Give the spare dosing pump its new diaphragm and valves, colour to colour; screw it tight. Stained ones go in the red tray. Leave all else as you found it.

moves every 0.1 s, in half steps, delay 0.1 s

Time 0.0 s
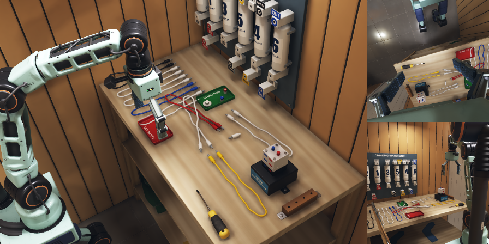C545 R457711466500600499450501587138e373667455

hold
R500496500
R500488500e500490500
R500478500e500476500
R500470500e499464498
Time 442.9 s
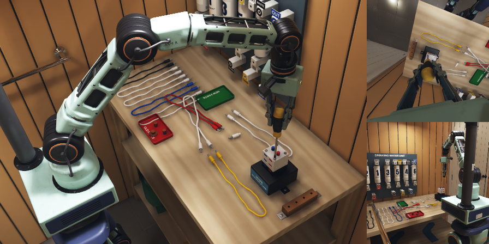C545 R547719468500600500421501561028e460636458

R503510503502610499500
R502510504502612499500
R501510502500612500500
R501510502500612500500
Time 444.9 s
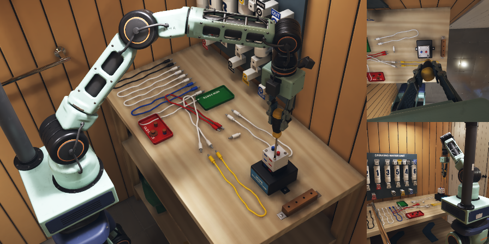C545 R547719469500600500570500429028e460642475

R501484502501450497500
R499490498499410498500
R499498498500394500500
R502500499500394500500
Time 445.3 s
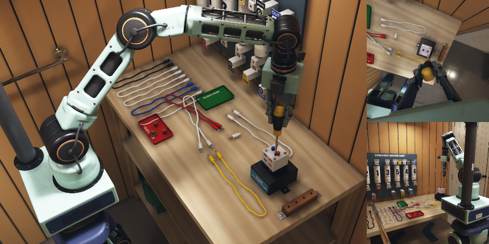C545 R547717469500600500595500468028e459640473

R500500500500392500500
R500498500500390500500
R500498500502388499500
R499500498502390499500
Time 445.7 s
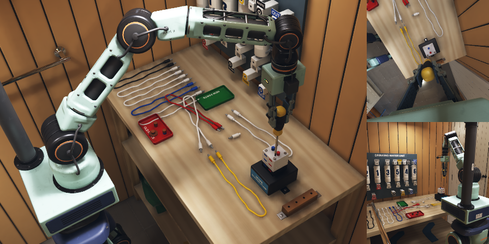C545 R547717469500600500582500557028e460638467

R499500498499392498500
R500500500499390498500
R500500500500392500500
R500500500500390500500
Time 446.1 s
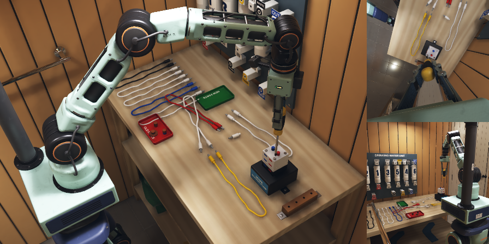C545 R547717469500600500514500599028e460637462

R500500500500390500500
R498500501500392500500
R500500500500390500500
R500498500500392500500
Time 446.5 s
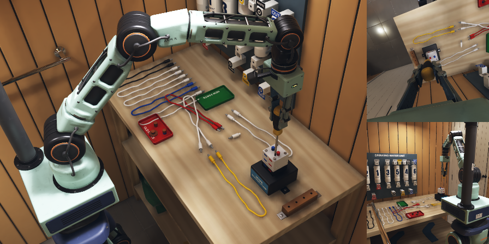C545 R547717469500600500435500576028e460636458

R500498500500392500500
R500500500500392500500
R500500500500390500500
R500500500502390499500
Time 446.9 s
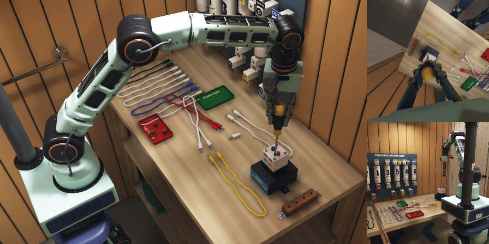C545 R547717469500600500400500505028e461636454

R500500500502390499500e499500487
R500500500499398498500
R498500501499436498500
R498500501500476500500
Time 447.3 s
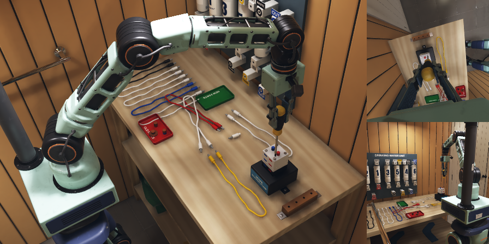C545 R547717469501600500420500440028e461636451

hold
hold
R500502500
R499504498
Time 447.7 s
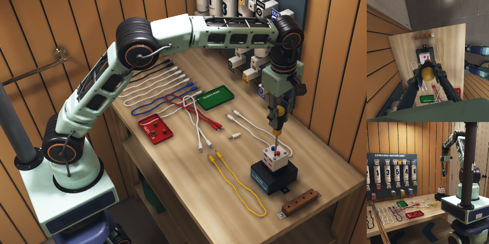C545 R547718469500600500421500439028e461636451

R499512498
R500516500500506500500
R500512500500546500500
R500506500500588500500
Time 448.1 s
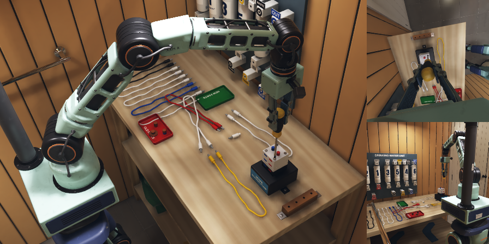C545 R547720469500600500417500444028e461636451

R502506499501606502500
R501504502499610503500
R501504502498612501500
R499504503498612501500
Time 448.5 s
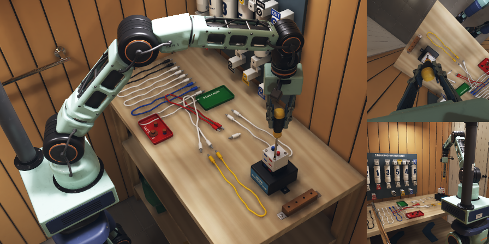C545 R547720468500600500405500530028e461636456

R500504500500612500500
R500504500500612500500
R501504502500612500500
R501504502500610500500
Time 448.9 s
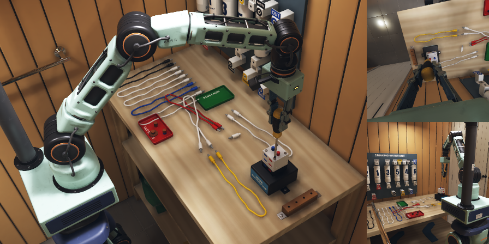C545 R547720468500600500449500586028e460636459

R501504502500612500500
R503504501500612500500
R503504501501612502500
R501504502500612500500
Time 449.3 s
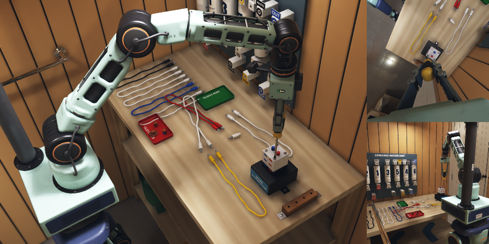C545 R547720468500600500530500595028e460637463

R501504502500612500500
R501504502500610500500
R501504502500610500500
R501504502500612500500
